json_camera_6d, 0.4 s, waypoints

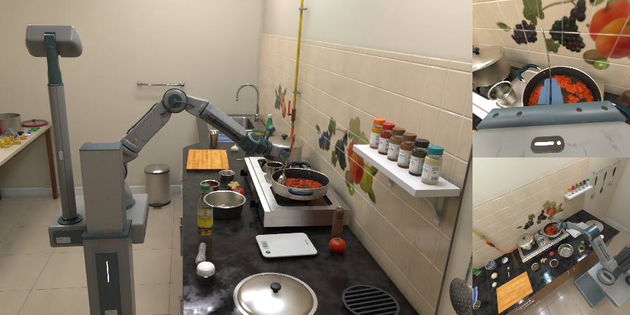R 229 -14 1841, 77 22 60, 53 28 -80, 1. Base. Camera 861, 3 -95 -31
{"arm": {"position": [0.229, -0.014, 1.841], "rotation": [0.343, -0.934, -0.104, 0.534, 0.285, -0.796], "gripper": 0.001}, "base": [0.000, 0.000, 0.000]}

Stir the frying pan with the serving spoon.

{"arm": {"position": [0.229, -0.015, 1.841], "rotation": [0.343, -0.934, -0.103, 0.534, 0.284, -0.797], "gripper": 0.000}, "base": [0.000, 0.000, 0.000]}
